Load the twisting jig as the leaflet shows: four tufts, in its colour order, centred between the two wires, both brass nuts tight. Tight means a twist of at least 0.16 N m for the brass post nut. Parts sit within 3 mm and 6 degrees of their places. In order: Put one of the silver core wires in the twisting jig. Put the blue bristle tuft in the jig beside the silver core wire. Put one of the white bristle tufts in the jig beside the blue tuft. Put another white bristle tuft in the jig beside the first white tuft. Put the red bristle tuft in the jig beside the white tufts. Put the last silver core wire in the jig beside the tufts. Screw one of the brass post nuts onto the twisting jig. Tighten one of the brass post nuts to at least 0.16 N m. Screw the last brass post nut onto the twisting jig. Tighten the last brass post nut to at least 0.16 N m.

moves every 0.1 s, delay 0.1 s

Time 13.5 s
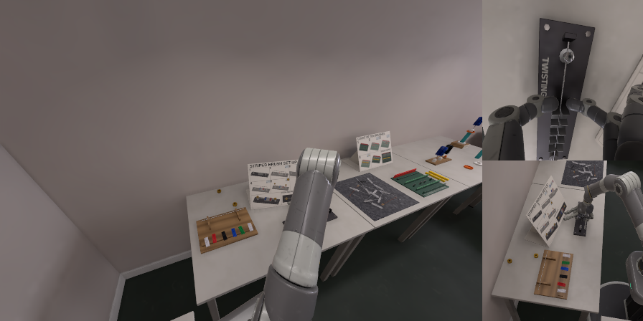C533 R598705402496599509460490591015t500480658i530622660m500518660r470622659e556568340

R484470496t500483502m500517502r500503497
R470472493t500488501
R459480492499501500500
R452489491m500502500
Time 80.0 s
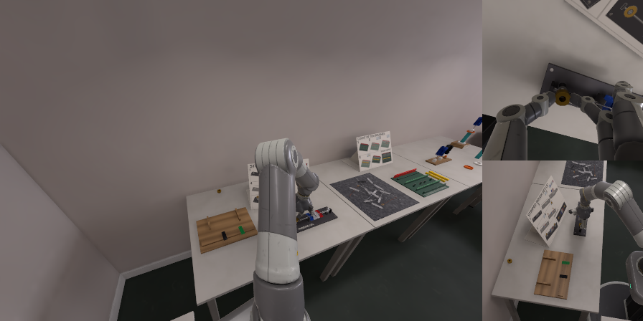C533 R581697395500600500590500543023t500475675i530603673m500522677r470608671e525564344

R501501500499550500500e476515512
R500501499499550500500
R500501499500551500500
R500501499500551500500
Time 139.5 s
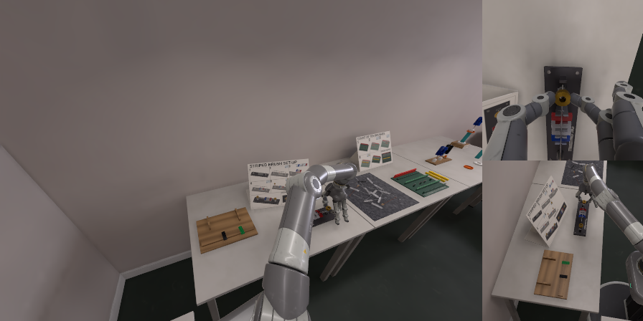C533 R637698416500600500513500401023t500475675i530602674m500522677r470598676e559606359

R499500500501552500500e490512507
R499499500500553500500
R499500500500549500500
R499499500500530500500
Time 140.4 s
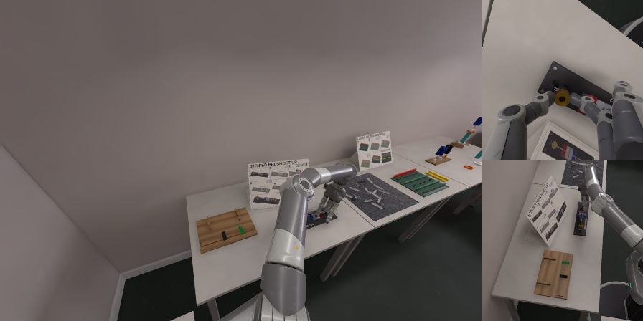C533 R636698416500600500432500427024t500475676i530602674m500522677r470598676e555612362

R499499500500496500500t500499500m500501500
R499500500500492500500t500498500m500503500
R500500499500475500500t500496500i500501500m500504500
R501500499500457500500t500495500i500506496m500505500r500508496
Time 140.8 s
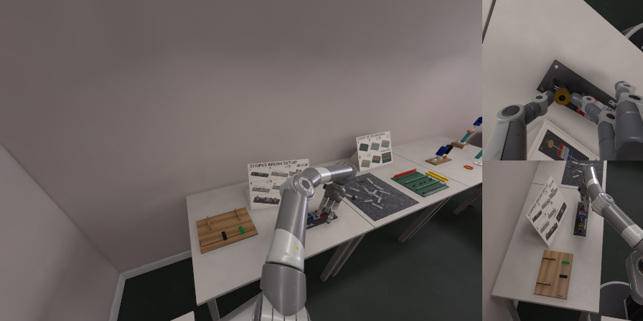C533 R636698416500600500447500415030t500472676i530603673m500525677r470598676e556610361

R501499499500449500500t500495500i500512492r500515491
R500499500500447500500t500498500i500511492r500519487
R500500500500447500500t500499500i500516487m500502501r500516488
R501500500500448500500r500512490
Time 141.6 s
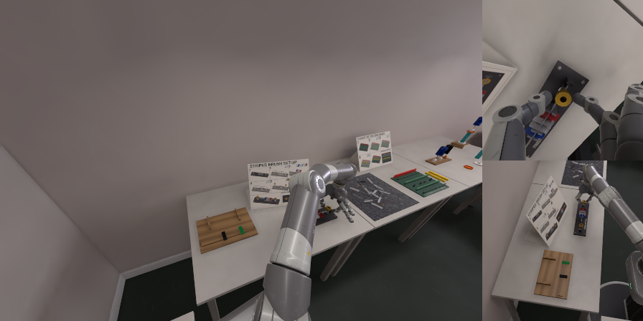C533 R637698416500600500587500451038t500468676i530619662m500530678r470624657e563601356

R500500500500448500500
R499499500500449500500i500505496e506496496
R500500500500449500500
R500500500499448500500i500502498
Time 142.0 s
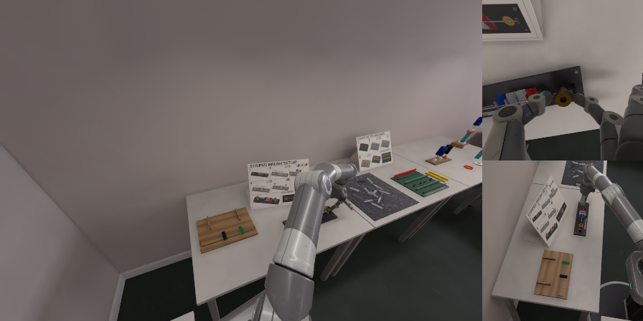C533 R637698416500600501596500529038t500468676i530624658m500530678r470624657e566598353

R500499500499448500500r500500499
R500499500500448500500
R500500500500448500500r500501499
R500500500500449499500
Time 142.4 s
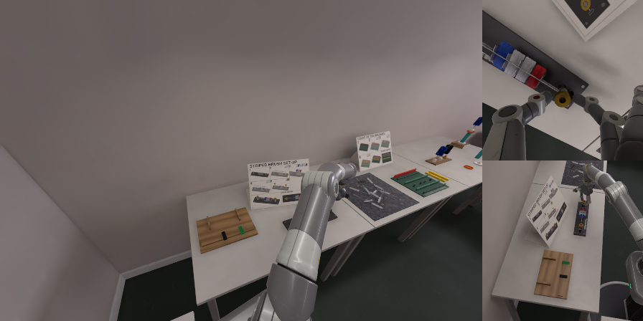C533 R637698416500600500554500584038t500468676i530624657m500530678r470624657e569596351

R499500500500448500500
R499499500500448500500
R500500500500448500500
R500500500499448500500
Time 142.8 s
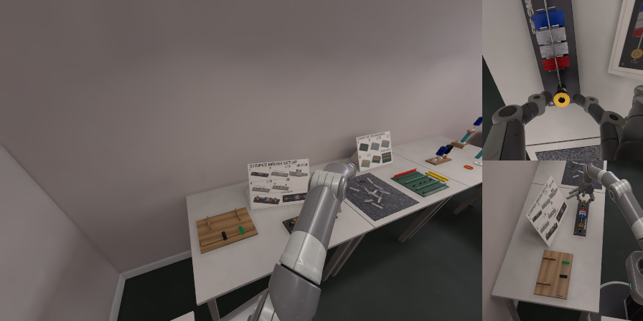C533 R636698417500600501466499594038t500468676i530624657m500530678r470625657e574594347

R500500499499448499500
R499500500500448500500
R500499500500448500500
R500500499500452500500
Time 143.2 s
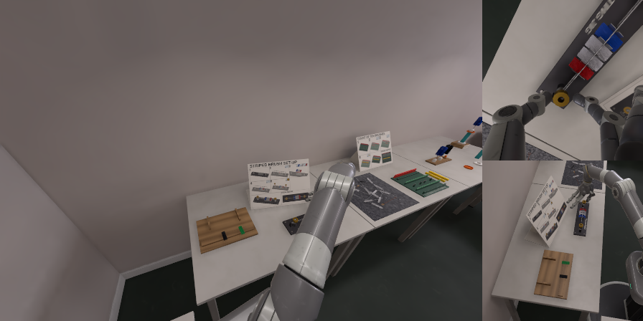C533 R636698416500600500408500540038t500468676i530624657m500530678r470625657e578593344

R500500500500471500500
R500500500500491500500
hold
hold
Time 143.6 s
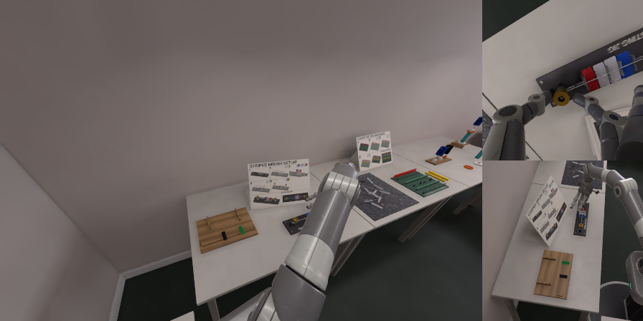C533 R636698416500600500401500515038t500468676i530624657m500530678r470625657e580593343

Rt500505500m500496500
R500499499
R500500499500501500500t500505500m500496500
Rt500501500m500496500
R500500500500501500500m500496500
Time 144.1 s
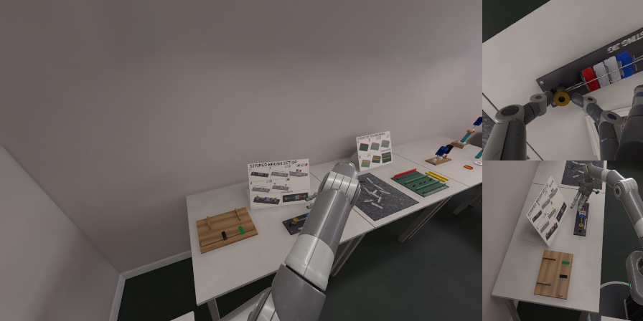C533 R636698416500600500401500516031t500472676i530624657m500526678r470625657e580593343

R499500500500502500500t500503499m500498499r500499501
R499500500500503500500t500507498i500496503m500493498r500496504
R500499500500507500500t500511496i500493506m500487495r500493506
R500499500500524500500t500513496i500492506m500485495r500493506
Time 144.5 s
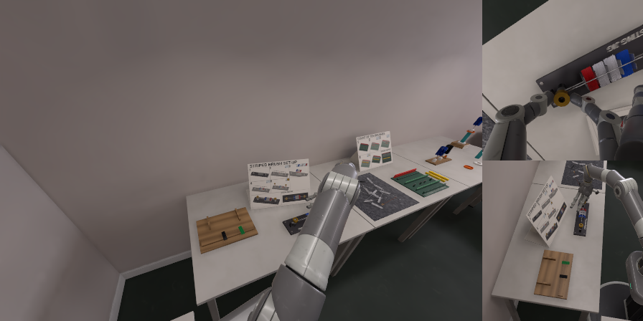C533 R636698416500600500402500520027t500473676i530622659m500523677r470623659e579593343

R499499500500543500500i500492506m500485494r500492506
R499499500500551500500i500492506m500485495r500492506
R499499500501552500500i500492505r500492506
R500499500501552500500i500492505r500492505
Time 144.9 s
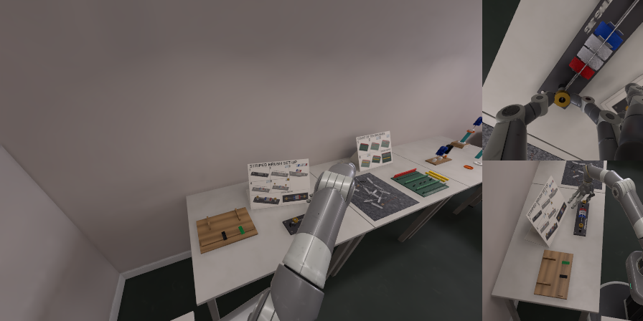C533 R636698416500600500434500575025t500474675i530612667m500522677r470613666e576593346

R500499500500552500500i500492505r500492505
R500499500500552500500i500492505r500494504
R500499500500552500500i500492505r500493504
R500499500500552500500i500493504r500496502
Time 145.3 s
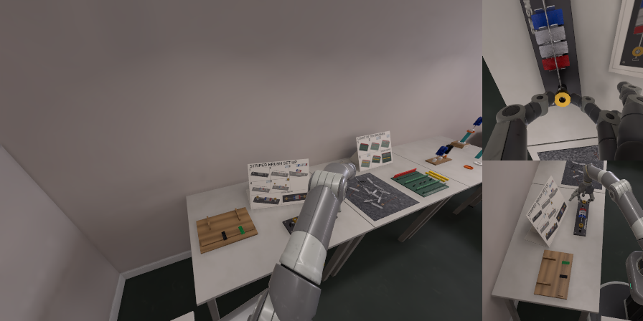C533 R637698416501600500498500600025t500474675i530604672m500523677r470605672e573594348

R500499500501552500500
R500499500501552500500r500498501
R500499499500552500500e489506509
R500499499500552500500i500499500m500484494r500497501
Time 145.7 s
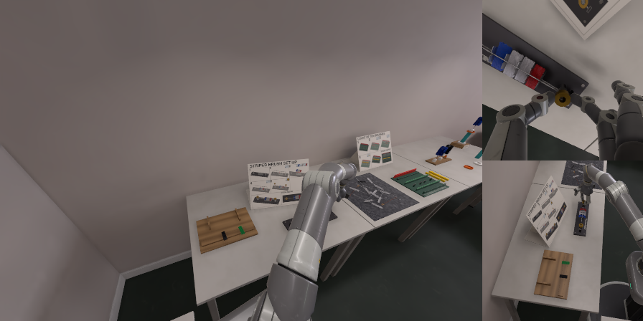C533 R637698416501600500578499563025t500474675i530597676m500523677r470600674e568597352

R500500499501552500500
R500499499501552500500i500499500r500498501
R499499499500552501500i500498500r500497501
R499500499500552501500
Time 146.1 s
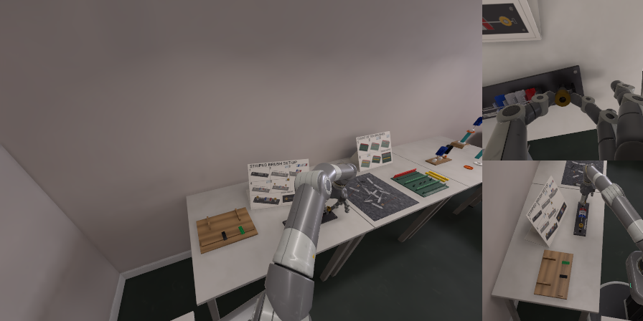C533 R637698416501600500599499487025t500475675i530596676m500523677r470597675e564600355

R499499499500552500500
R499499499500552500500
R499500499500552500500
R499499499501552500500
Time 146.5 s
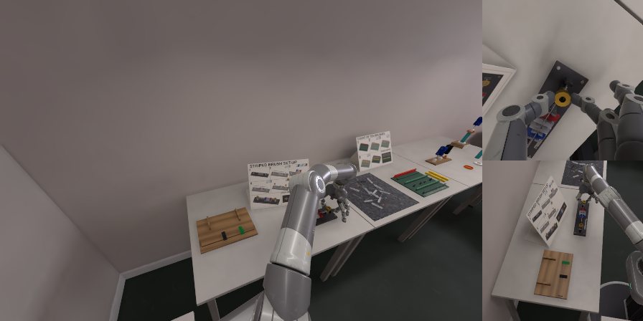C533 R637698416500600500559500419025t500475675i530594676m500523677r470595676e561604358

R499499499501552500500
R499500499500552500500e491513507
R499499499500552500500
R498499499500552500500
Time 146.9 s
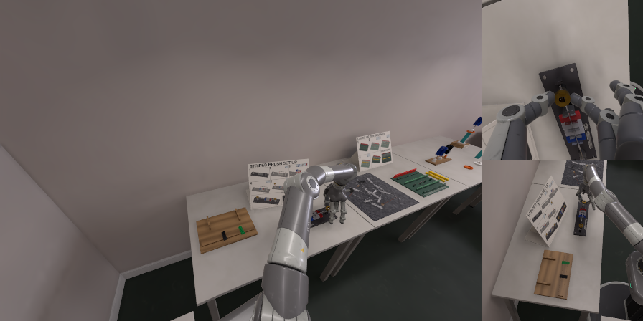C533 R637698416501600500483500402025t500474676i530594676m500522677r470595676e557608360

R499500500500549501500
R499499500500530501500
hold
hold
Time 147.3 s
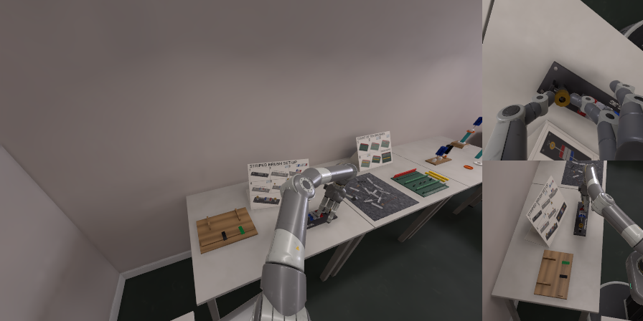C533 R637698416500600500432500427025t500474676i530594676m500522677r470595676e556611361

hold
Rt500506499m500492498
R499499500500498500500t500499500m500499500
R499499500500497500500t500499500m500501500
R499500499500493500500t500497500m500503500
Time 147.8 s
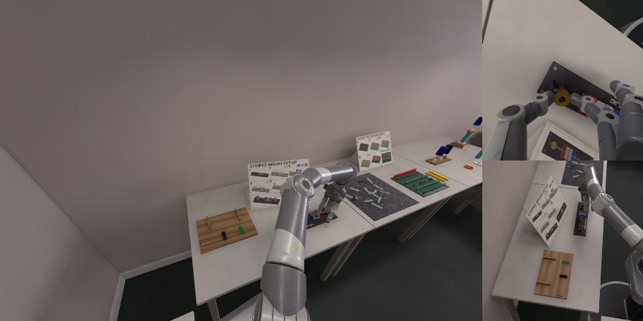C533 R637698416500600500433500426027t500473676i530594676m500523678r470595676e556611361

R500500499500475499500t500497500m500504500
R500500499500457499500t500497500i500502499r500502499
R500499500500450500500i500510495m500503500r500510495
R500500500500449500500t500498500i500516492m500502500r500519489
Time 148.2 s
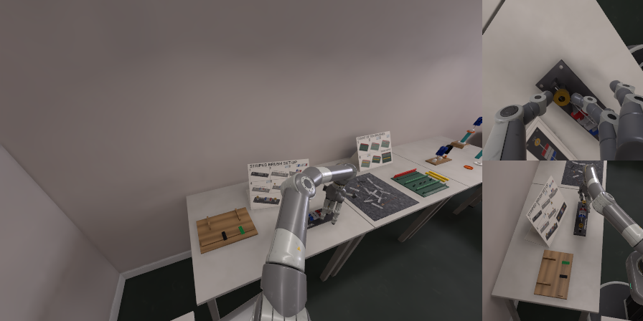C533 R636698416501600500474501404034t500470676i530595675m500527678r470596676e557607360

R501500500500449500500i500521488m500502500r500520488
R500500500500449500500r500517488
R500499501500449500500i500513490r500511492e506493495
R500499499499449500500i500508493r500507494
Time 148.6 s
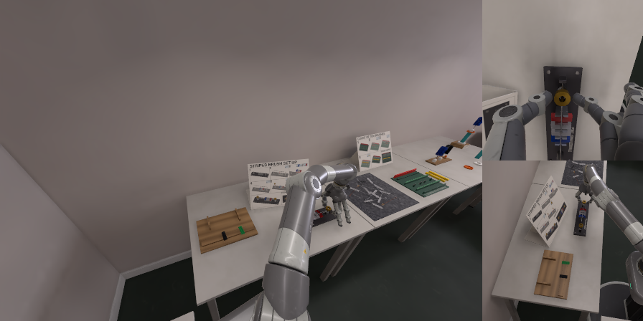C533 R637698416500600501550500414037t500468676i530617663m500529678r470618662e561603358

R500499500500449500500i500506495r500504497
R501499500500449500500r500502498
R500500500500449499500r500501499
R500500500500449500500
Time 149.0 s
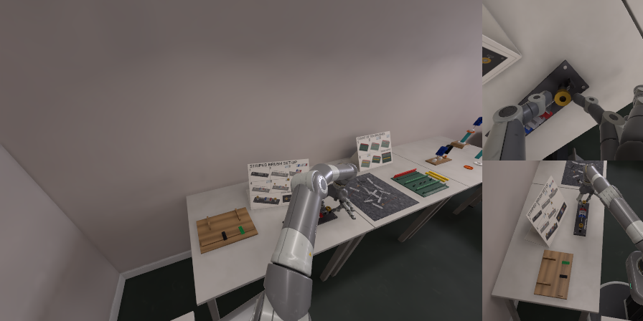C533 R637698416500600500597500476038t500468676i530624657m500529678r470624658e564599355

R499500500499449500500r500504496
R500500500500449500500
R500499500500450500500r500505496
R500499499500450500500r500505496
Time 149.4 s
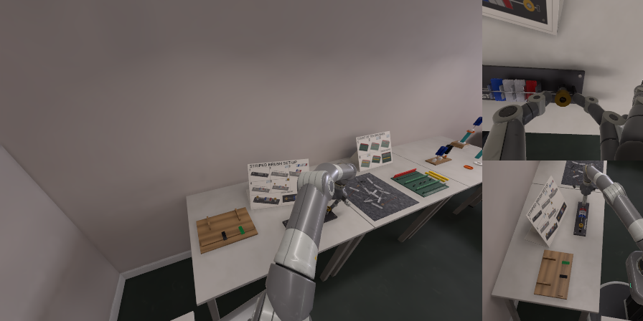C533 R637698416500600501585499552038t500468676i530624657m500529678r470622660e569597352

R499500500500449500500r500503498
R500500500500449499500
R500499500499449499500
R499500500499449500500
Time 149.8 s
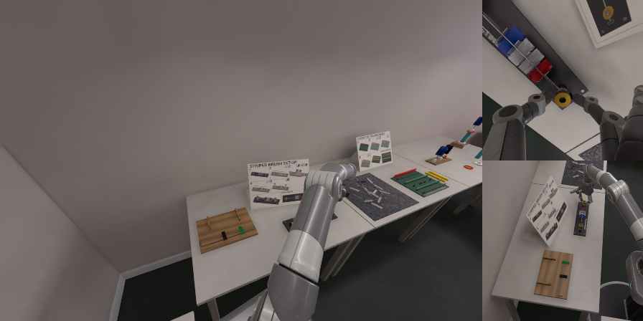C533 R637698416501600501523499597038t500468676i530624657m500529678r470624657e572595349

R500500500500449500500
R500500500500449500500
R500499499499450500500
R499500500499449500500
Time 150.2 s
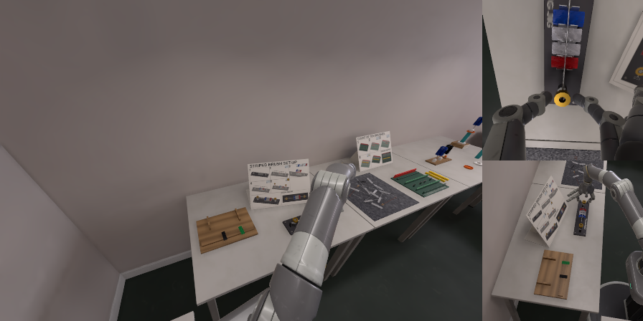C533 R636698416500600501455500589038t500468676i530624657m500529678r470625657e576594346

R500500500500449500500
R500499500500453500500e505499495
R500499500500471500500
hold
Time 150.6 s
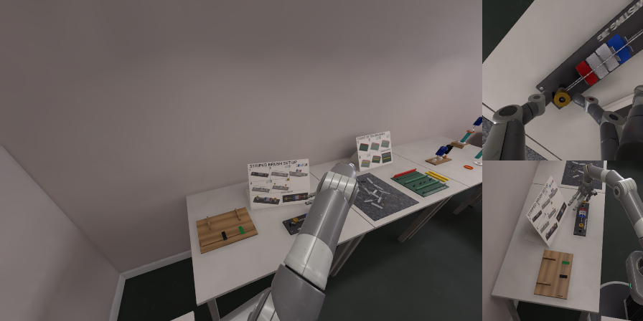C533 R636698416500600500405500533038t500468676i530624657m500529678r470625656e579594344

hold
hold
Rt500505499m500497500
R500500499t500506499m500496500
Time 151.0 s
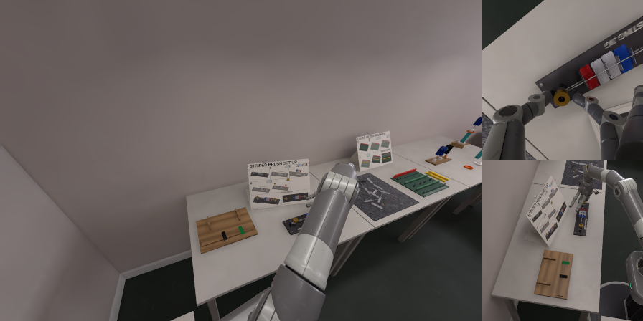C533 R636698416500600500403500525037t500469676i530624657m500529678r470625656e579594343

Rt500506500
R500500500500501500500t500505500m500496500
R500500500t500499500m500496500
R500500500500501500500t500501500m500499500r500500501
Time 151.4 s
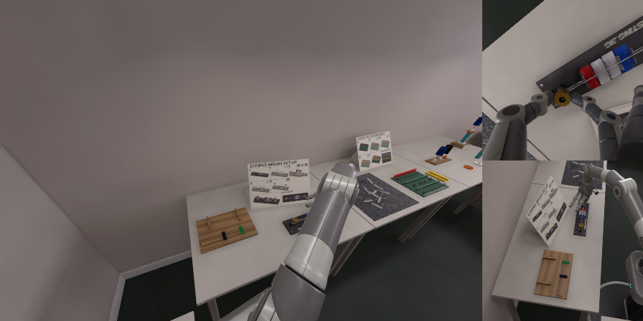C533 R637698416500600500403500526028t500473676i530624657m500524678r470625656e579594343

R500500500500503500500t500505498i500497503m500494498r500496503
R500500500500507500500t500510497i500493506m500490496r500493506
R500500500500524500500t500506498i500493506m500494498r500490509
R499500500500542500500t500506498i500492506m500493498r500493505
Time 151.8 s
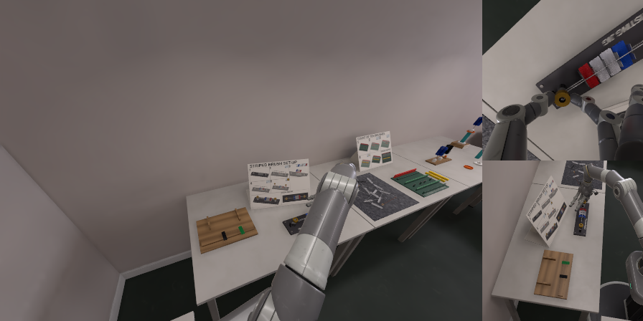C533 R637698416500600500410500543025t500475675i530619662m500523677r470616665e578594344

R499499501500550500500t500506499i500492506m500491498r500495504
R500499500501551500500t500508498i500492506m500490497r500494504
R500500500501551500500t500509497i500492505m500488496r500493504
R500500500500551500500t500510497i500492505m500487496r500495503
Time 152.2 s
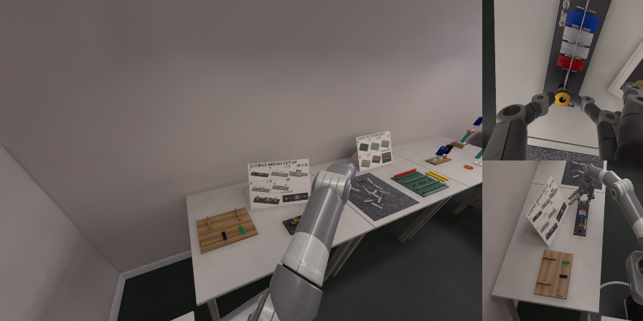C533 R637698416500600501466499594024t500475676i530609669m500523677r470608670e575594347

R500500500500551500500t500511496i500494504m500485494r500495503
R500500500500551500500i500493504r500494503
R500500500500552500500i500496502m500485495
R500500500500551500500r500496502
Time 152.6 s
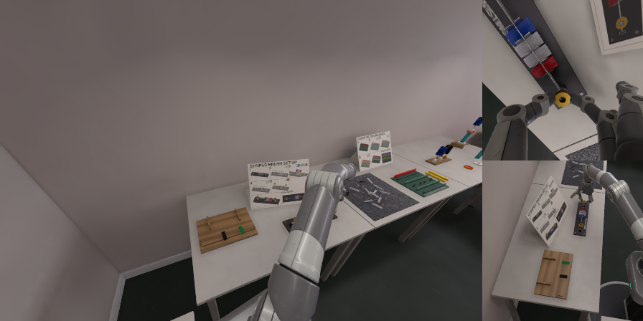C533 R637699416500600500535500594023t500476675i530602674m500522677r470602673e572595349

R500499499501551500500i500498501r500496502
R500499499501551500500
R501500499500551500500
R500500499500551501500e490510509
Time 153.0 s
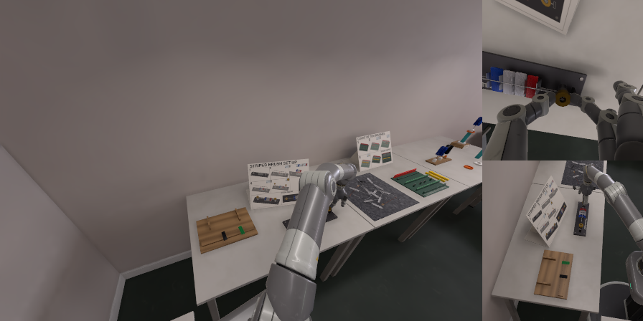C533 R637699416501600500595499532023t500476675i530599675m500523677r470597676e567598353

R500500499500551500500t500510497i500498500r500498501
R500500499500551500500
R500500499501551500500i500498501
R500500499501551500500i500497501
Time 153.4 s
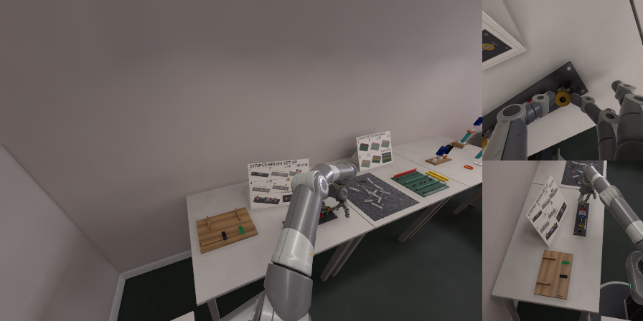C533 R637698416500600500593500464023t500476675i530597675m500522677r470596676e564601356

R499500498500551500500
R499500499500551501500
R499500499500551501500
R499500499500551500500
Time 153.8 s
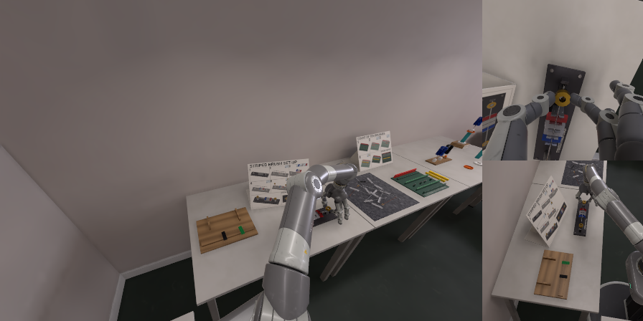C533 R637698416500600500530500405023t500475676i530594676m500522677r470596676e559605359

R499500499500551500500
R499500499500551500500
R499500499500551500500
R499500499500548500500
